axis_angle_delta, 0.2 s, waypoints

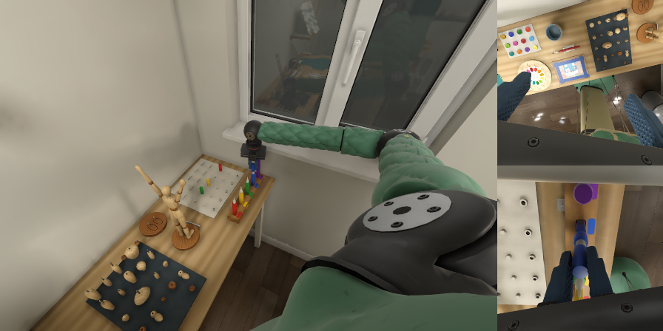R 696 -504 946, 0 0 -100, -74 -68 0, 16. L 563 308 1551, 0 0 -100, 0 -100 0, 110. Base. Head -37 43. Camera 128 -51 1651, 58 -43 -69, -60 -80 0

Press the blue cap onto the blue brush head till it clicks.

right position: 0.0 0.0 -1.7; rotation: 0.05 -1.00 -0.06 0.1; gripper: 0.0
left position: 0.0 0.0 0.0
base: 0.0 0.0 0.0
